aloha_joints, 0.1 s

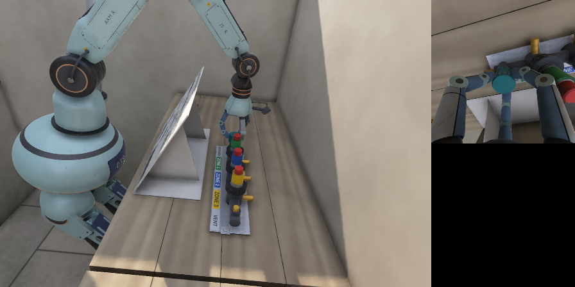R joints -8 23 108 -2 40 143, 445 61 78, 0 0 -100, -69 -72 0, 35, tips 0 -25 145, 25 7 145, -18 18 145. Torso joints 234. Base. Camera 370 -713 521, 1 85 -53, 100 4 8
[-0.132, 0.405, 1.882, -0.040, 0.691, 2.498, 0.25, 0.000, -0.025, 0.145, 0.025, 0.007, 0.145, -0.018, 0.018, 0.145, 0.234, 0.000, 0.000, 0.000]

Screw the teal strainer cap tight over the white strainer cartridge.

[-0.131, 0.403, 1.880, -0.043, 0.693, 2.512, 0.14, 0.000, -0.009, 0.138, -0.002, 0.005, 0.133, -0.005, -0.005, 0.134, 0.234, 0.000, 0.000, 0.000]
